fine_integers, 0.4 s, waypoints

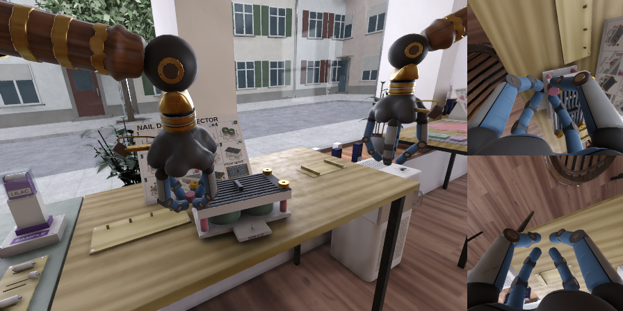R 313 -477 147, 0 0 -100, 94 33 0, 30, tips 0 -25 178, 25 0 179, 0 25 178, -25 0 179. L 442 91 139, 26 -9 -96, 87 45 20, 26, tips 0 27 177, 19 0 173, 0 -19 174, -26 -3 177. Base. Camera 8 219 378, 83 -47 -31, -51 -86 -6
31337,-47687,14705,18141,25648,10,3032,0,-2525,17849,2501,25,17883,35,2467,17840,-2496,-37,17862,44230,9107,13916,15127,24350,986,2634,0,2717,17747,1850,-8,17344,38,-1876,17390,-2574,-251,17719,0,0,0

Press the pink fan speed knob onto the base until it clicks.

31364,-47721,14678,18141,25649,12,3072,0,-2531,17848,2536,18,17898,83,2443,17843,-2530,-29,17877,37637,-3665,8906,13539,24611,1421,1123,0,2141,17474,1863,-9,17315,40,-1890,17362,-1842,410,17391,4,1,0
